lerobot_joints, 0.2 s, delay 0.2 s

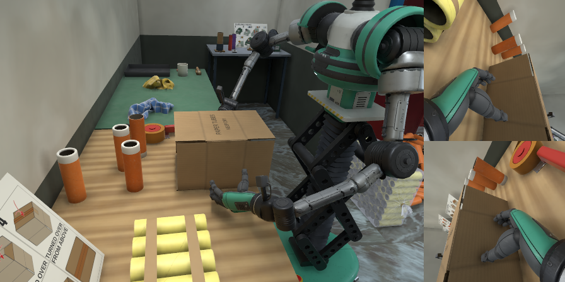R joints 63 55 -115 87 53 34 121, 449 -117 103, 1 100 0, 91 -1 -42, 88, tips 15 -5 125, 21 99 125, 4 99 126, -13 99 122, -28 98 106. L joints 2 25 5 73 106 -66 12, 453 222 97, -1 -100 1, -91 2 41, 88, tips 15 5 125, 21 -98 126, 4 -98 126, -13 -98 122, -28 -98 106. Torso joints 364. Base. Camera 619 915 599, -14 -87 -47, -99 14 4
{"right_j1.pos": 62.6, "right_j2.pos": 54.7, "right_j3.pos": -115.1, "right_j4.pos": 87.2, "right_j5.pos": 52.9, "right_j6.pos": 33.9, "right_j7.pos": 121.2, "right_grip.pos": 92, "right_thumb_x.pos": 14.8, "right_thumb_y.pos": -4.7, "right_thumb_z.pos": 124.6, "right_index_x.pos": 21.2, "right_index_y.pos": 98.6, "right_index_z.pos": 125.4, "right_middle_x.pos": 4.2, "right_middle_y.pos": 98.6, "right_middle_z.pos": 125.5, "right_ring_x.pos": -12.6, "right_ring_y.pos": 99.0, "right_ring_z.pos": 121.7, "right_little_x.pos": -27.7, "right_little_y.pos": 97.6, "right_little_z.pos": 105.8, "left_j1.pos": 1.9, "left_j2.pos": 24.7, "left_j3.pos": 4.5, "left_j4.pos": 73.4, "left_j5.pos": 105.5, "left_j6.pos": -65.6, "left_j7.pos": 12.5, "left_grip.pos": 92, "left_thumb_x.pos": 14.6, "left_thumb_y.pos": 5.2, "left_thumb_z.pos": 124.5, "left_index_x.pos": 21.3, "left_index_y.pos": -98.1, "left_index_z.pos": 125.7, "left_middle_x.pos": 4.0, "left_middle_y.pos": -98.4, "left_middle_z.pos": 125.6, "left_ring_x.pos": -12.6, "left_ring_y.pos": -98.4, "left_ring_z.pos": 121.6, "left_little_x.pos": -27.7, "left_little_y.pos": -97.7, "left_little_z.pos": 105.8, "t1.pos": 363.8, "forward.pos": 0.0, "left.pos": 0.0, "turn_left.pos": 0.0}

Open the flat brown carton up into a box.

{"right_j1.pos": 66.3, "right_j2.pos": 57.4, "right_j3.pos": -118.4, "right_j4.pos": 88.4, "right_j5.pos": 51.1, "right_j6.pos": 35.2, "right_j7.pos": 124.4, "right_grip.pos": 94, "right_thumb_x.pos": 14.8, "right_thumb_y.pos": -5.7, "right_thumb_z.pos": 124.6, "right_index_x.pos": 21.2, "right_index_y.pos": 99.1, "right_index_z.pos": 125.4, "right_middle_x.pos": 4.1, "right_middle_y.pos": 100.9, "right_middle_z.pos": 125.5, "right_ring_x.pos": -12.5, "right_ring_y.pos": 99.4, "right_ring_z.pos": 121.7, "right_little_x.pos": -27.9, "right_little_y.pos": 99.3, "right_little_z.pos": 105.5, "left_j1.pos": 1.8, "left_j2.pos": 24.8, "left_j3.pos": 4.5, "left_j4.pos": 73.8, "left_j5.pos": 105.4, "left_j6.pos": -65.4, "left_j7.pos": 12.5, "left_grip.pos": 92, "left_thumb_x.pos": 14.7, "left_thumb_y.pos": 5.4, "left_thumb_z.pos": 124.6, "left_index_x.pos": 21.2, "left_index_y.pos": -98.1, "left_index_z.pos": 125.7, "left_middle_x.pos": 4.0, "left_middle_y.pos": -99.1, "left_middle_z.pos": 125.6, "left_ring_x.pos": -12.5, "left_ring_y.pos": -98.7, "left_ring_z.pos": 121.5, "left_little_x.pos": -28.0, "left_little_y.pos": -98.7, "left_little_z.pos": 105.7, "t1.pos": 363.1, "forward.pos": 0.1, "left.pos": -0.1, "turn_left.pos": 0.0}
